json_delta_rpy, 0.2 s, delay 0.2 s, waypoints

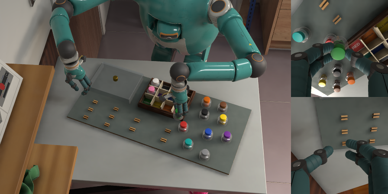R 596 -179 145, -1 8 -100, -5 100 8, 21, tips 0 -20 145, 12 19 146, -12 18 146. L 503 230 128, 0 1 -100, -66 -75 0, 18, tips 0 18 146, 12 -17 147, -12 -18 147. Base. Camera 1479 630 1577, -53 -30 -79, -45 89 -3

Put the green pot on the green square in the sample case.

{"right": {"position": {"x": 0.2, "y": -0.1, "z": 0.0}, "rotation": {"roll": 0.3, "pitch": -0.2, "yaw": 0.0}, "thumb": {"thumb_x": 0.0, "thumb_y": -0.8, "thumb_z": -0.1}, "index": {"index_x": 0.0, "index_y": 0.3, "index_z": 0.0}, "middle": {"middle_x": 0.0, "middle_y": 1.1, "middle_z": 0.0}}, "left": {"position": {"x": -15.0, "y": -49.6, "z": 0.0}, "rotation": {"roll": 0.1, "pitch": -0.1, "yaw": 0.0}, "grip": 0.03, "thumb": {"thumb_x": 0.0, "thumb_y": -10.9, "thumb_z": -4.0}, "index": {"index_x": 0.0, "index_y": 7.7, "index_z": -2.3}, "middle": {"middle_x": 0.0, "middle_y": 10.8, "middle_z": -3.2}}, "base": {"forward": 0.2, "left": 0.5, "turn_left": 0.0}}
